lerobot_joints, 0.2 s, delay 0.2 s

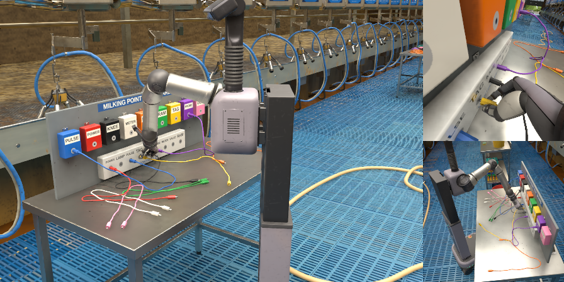R joints 112 -8 -27 102 89 12 47, 484 -389 875, 60 -18 -78, -52 -83 -21, 3, tips 12 28 104, 13 49 106, 6 38 52, -8 36 47. Torso joints 821. Base. Camera -14 1433 1530, 9 -95 -30, -100 -10 0
{"j1.pos": 111.8, "j2.pos": -7.6, "j3.pos": -26.8, "j4.pos": 102.1, "j5.pos": 89.5, "j6.pos": 12.3, "j7.pos": 46.8, "grip.pos": 4, "thumb_x.pos": 12.4, "thumb_y.pos": 28.2, "thumb_z.pos": 104.0, "index_x.pos": 13.0, "index_y.pos": 49.2, "index_z.pos": 106.4, "middle_x.pos": 5.6, "middle_y.pos": 38.1, "middle_z.pos": 52.4, "ring_x.pos": -8.4, "ring_y.pos": 36.0, "ring_z.pos": 47.0, "t1.pos": 821.2, "forward.pos": 0.0, "left.pos": 0.0, "turn_left.pos": 0.0}

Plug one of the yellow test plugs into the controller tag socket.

{"j1.pos": 112.2, "j2.pos": -5.3, "j3.pos": -25.0, "j4.pos": 99.6, "j5.pos": 94.6, "j6.pos": 14.6, "j7.pos": 39.6, "grip.pos": 0, "thumb_x.pos": 17.4, "thumb_y.pos": 55.2, "thumb_z.pos": 91.0, "index_x.pos": 20.0, "index_y.pos": 18.2, "index_z.pos": 89.4, "middle_x.pos": 5.5, "middle_y.pos": 37.6, "middle_z.pos": 53.1, "ring_x.pos": -8.4, "ring_y.pos": 35.3, "ring_z.pos": 46.8, "t1.pos": 821.2, "forward.pos": 0.0, "left.pos": 0.0, "turn_left.pos": 0.0}
